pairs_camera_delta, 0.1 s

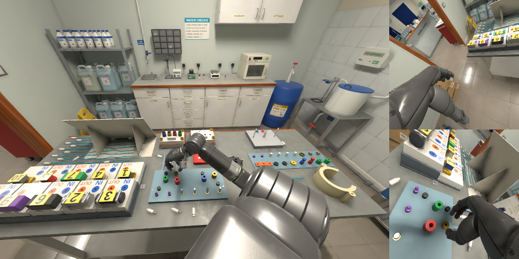R -100 202 671, 0 79 61, -96 -18 24, 32, tips 15 23 124, 24 70 125, 6 70 125, -10 40 66, -21 39 59. L -550 302 -140, 0 79 61, 75 40 -53, 96, tips 15 12 123, 21 -106 124, 4 -106 125, -13 -107 122, -28 -104 102. Base. Head -48 38. Camera 640, 0 -79 -61

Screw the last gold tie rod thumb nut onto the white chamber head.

R: position x=+0 y=+3 z=+2 rotation rx=+0.0 ry=+0.1 rz=+0.1 grip=+1 thumb thumb_x=+0 thumb_y=+0 thumb_z=+0 ring ring_x=+0 ring_y=+0 ring_z=-1 little little_x=+0 little_y=+0 little_z=+0 | L: position x=+0 y=+0 z=+0 | base forward=+0 left=+0 turn_left=+0.0
